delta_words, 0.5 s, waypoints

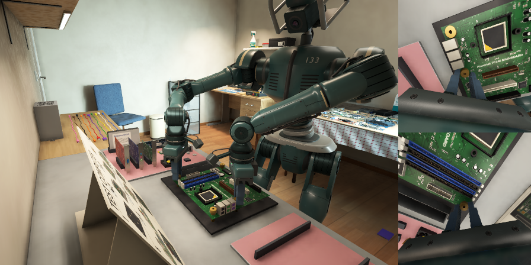R -74 387 717, 0 100 0, -27 0 -96, 19. L 119 386 580, 1 100 0, -3 0 100, 23. Base. Camera 443, 0 31 95, 100 -1 0

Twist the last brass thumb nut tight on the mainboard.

R right 4 up 1 away 2 cw 66 close 6 L left 3 away 4 ccw 68 close 1 B500500500
